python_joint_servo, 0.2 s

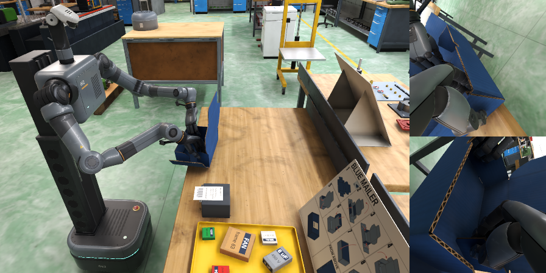R joints 23 24 -39 97 20 -54 -26, 625 -72 43, 46 -23 -86, 43 90 -1, 0, tips 15 40 122, 24 54 124, 6 52 124, -13 51 120. L joints 25 38 -28 98 67 -72 -69, 578 161 40, 32 6 -95, 9 99 10, 21, tips 18 -38 121, 26 -77 124, 6 -76 124, -15 -77 121. Torso joints 674. Base. Camera 763 -1159 843, -8 84 -53, 100 8 -4
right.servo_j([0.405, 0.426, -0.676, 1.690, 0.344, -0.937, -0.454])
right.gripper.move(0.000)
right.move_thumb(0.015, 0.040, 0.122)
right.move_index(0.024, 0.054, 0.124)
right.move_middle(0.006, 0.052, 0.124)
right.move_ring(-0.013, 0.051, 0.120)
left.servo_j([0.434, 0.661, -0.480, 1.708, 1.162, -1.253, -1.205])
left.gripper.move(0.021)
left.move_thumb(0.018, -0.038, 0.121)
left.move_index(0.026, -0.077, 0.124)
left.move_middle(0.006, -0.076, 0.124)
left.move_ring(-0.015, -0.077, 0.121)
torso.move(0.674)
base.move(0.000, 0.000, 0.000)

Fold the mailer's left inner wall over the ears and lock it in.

right.servo_j([0.409, 0.420, -0.686, 1.645, 0.367, -0.922, -0.466])
right.move_thumb(0.022, 0.072, 0.106)
right.move_index(0.023, 0.036, 0.115)
right.move_middle(0.006, 0.042, 0.119)
right.move_ring(-0.013, 0.048, 0.119)
left.servo_j([0.443, 0.658, -0.481, 1.691, 1.167, -1.255, -1.212])
left.gripper.move(0.003)
left.move_thumb(0.019, -0.046, 0.119)
left.move_index(0.026, -0.071, 0.124)
left.move_middle(0.006, -0.072, 0.123)
left.move_ring(-0.015, -0.074, 0.120)
torso.move(0.673)
